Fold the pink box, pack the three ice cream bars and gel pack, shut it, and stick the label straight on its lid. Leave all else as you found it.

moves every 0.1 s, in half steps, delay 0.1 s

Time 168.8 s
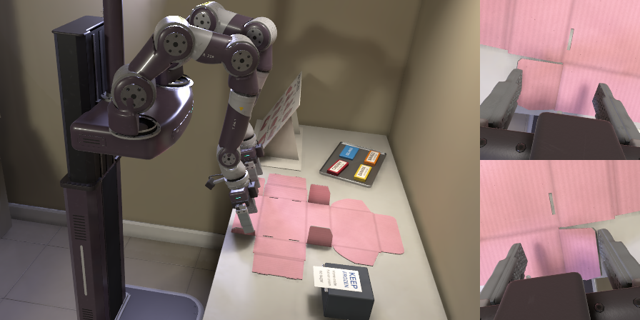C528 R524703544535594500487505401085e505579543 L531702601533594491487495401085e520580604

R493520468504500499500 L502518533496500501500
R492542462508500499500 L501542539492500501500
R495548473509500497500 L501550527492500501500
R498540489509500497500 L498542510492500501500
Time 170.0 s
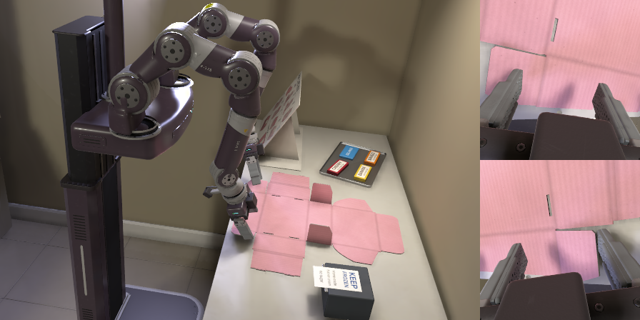C528 R524703543539587531488538408071e507584524 L531702601529587460488462408068e525584624

R502492535506500499473 L494492464492500501473
R503506539502500498485 L495508461496500501487
R505522543 L493522458
R504532545502500500500 L491532456
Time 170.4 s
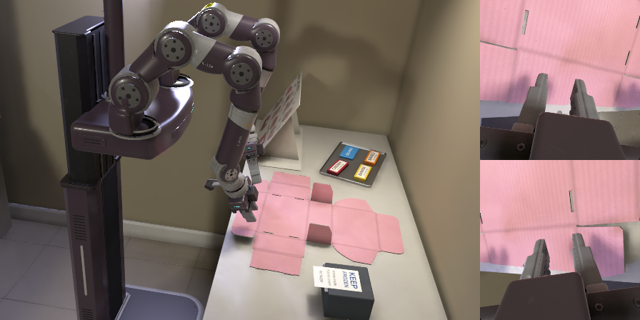C528 R525702550539585535488542410030e508584529 L530701595529585456489458410030e525585619

R502536535 L494536464
R500534522 L496534479
R498524510 L495524491
R498510502 L496512497
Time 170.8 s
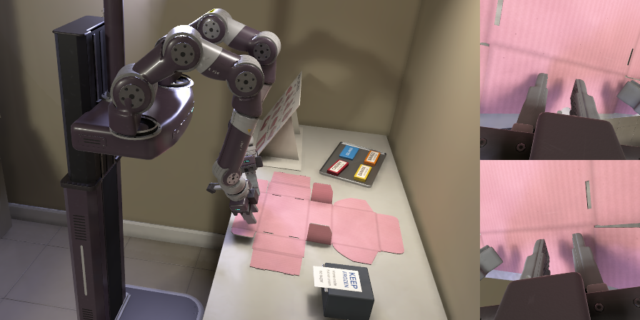C528 R526711558539585535488542410030e509593538 L529710587528585456489457410030e525594610

R498502500
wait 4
L498498500
R498498502
hold
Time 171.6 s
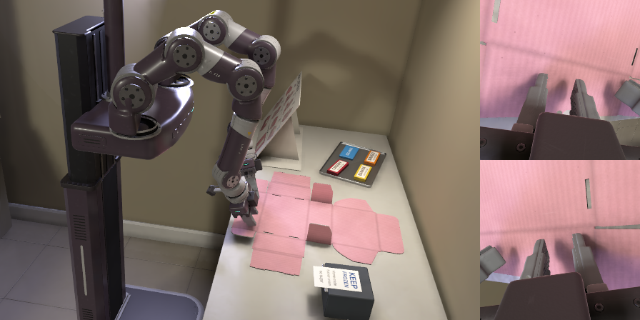C528 R526712558539585535488543410030e509594538 L529711587529585456489457410030e525594610

hold
R498498500
L498498500
R495482493498500500503 L500480510502500498507
R493454481494500501500 L503450529506502499500
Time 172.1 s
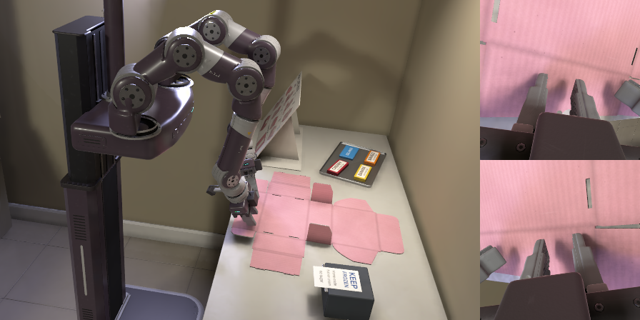C528 R525711558539585535488542410032e509594538 L529710587529585456488458410032e525594609

R494444466486502502535 L510440550514504498527
R492452454473506503500 L514454569525504496500
R489470447469506505523 L519474580529504495520
R487492447473506505500 L519490580529506495500
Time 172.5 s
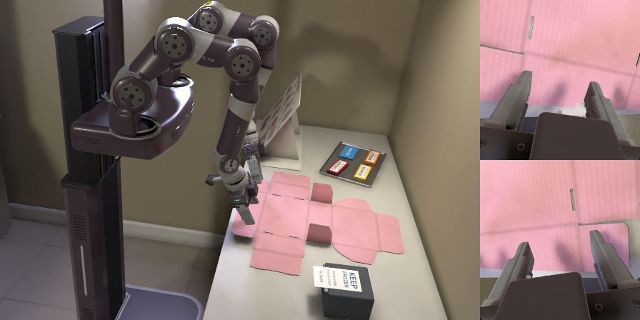C528 R524700548538591519485527405085e505579537 L532699601530590469484473405085e523579619

R489512447479504504500 L518508574521504498500
R491530448 L515530567513500498500
R492540462496502499500 L508544550
R495540485 L502546525
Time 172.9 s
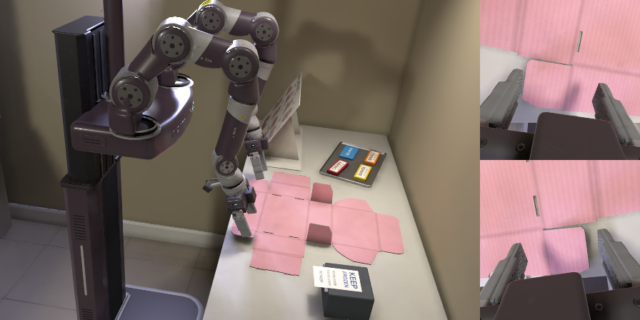C528 R522706538536593511483518403085e506584532 L535705615531592477482482403085e525583629

R498534502 L497538504500500500500
R500524512502500500500 L495526493
R501512518506500499500 L495514483496500501500
R502502525509500497500 L495504473492500501500
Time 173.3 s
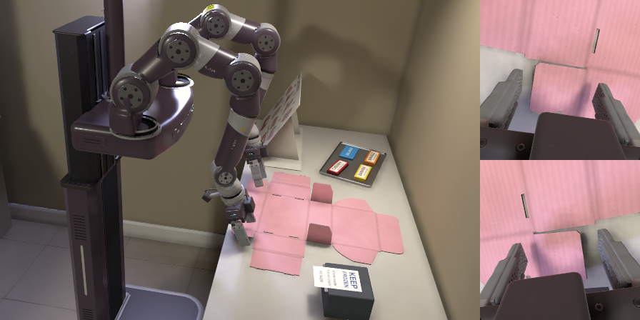C528 R522712540536592511483519403085e508589533 L535711615530592477482481403085e526589629

R501490527513500498500 L493488472487500502500
R502476521517500497500 L494472479483500503500
R502464521521500496500 L494460479479500504500
R504458525523500496500 L493454472475500504500
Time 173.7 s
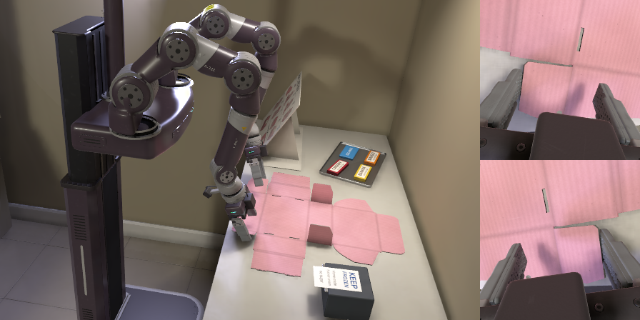C528 R523707545539590522483530406086e507587532 L534706610529590466483470406086e526586630

R505460529523500496479 L491460468477502504479
R505468529517498497500 L493470468483500503500
R505484531511498498460 L492484466489500502460
R506500538504500499473 L492500464496500499473
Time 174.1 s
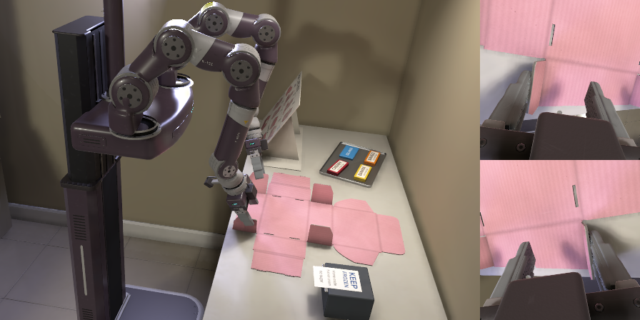C528 R524701551540586532484541410051e507583531 L533700604527586456484459410051e526583631

R505514541502500498484 L493516460498500500489
R506526546 L490528454
R505536539 L489534459
R503538529 L493538472
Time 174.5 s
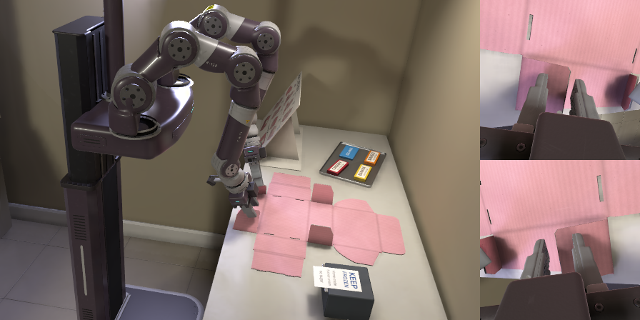C528 R526706560541585533484542411030e507586540 L531705594526585455484458411030e526587621

R499530516 L495530483
R497516506 L497516493
R498506502 L498506500
L498502500
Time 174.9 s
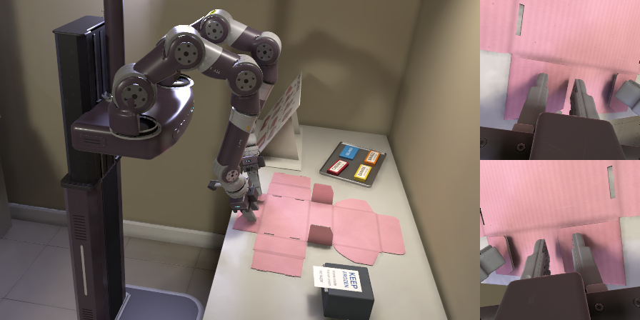C528 R526711563541585533484542411029e508593545 L531710591527585455484458411029e527593616

R498502500
hold
hold
R497470483 L501478516511496484507
R493438470 L502460535524490470500
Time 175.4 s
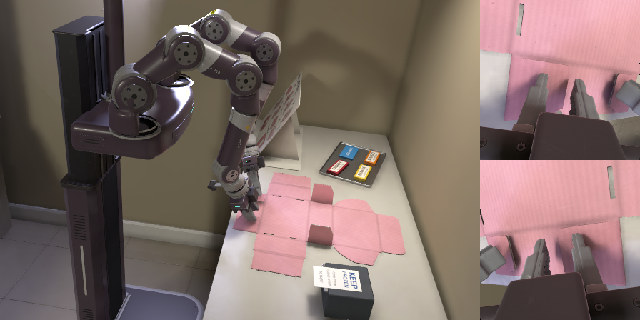C528 R526711563541585533484542411029e508593545 L531711591527585455484458411030e527594617

R482422473497504491500 L504468537529488462500
R474426483493504483500 L505486531529492462500
R474444498488496478500 L505496529527492462500e485542449
R479466506483486479503e483486529 L508502526523492459494e483560444
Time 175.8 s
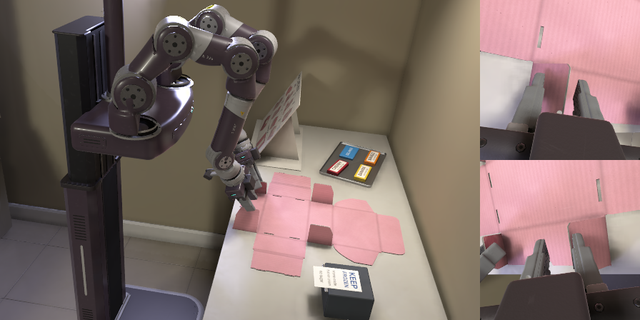C528 R523697558547583530485541410030e504580541 L532705598550582473482479404037e522592610

R486486510479474480503e495502528 L507504519516494456500e478578452
R492500509475466481500 L504504511508496453490
R492504509473464481500 L499504506505498450500
R492504511473462481500 L497502506502498454500
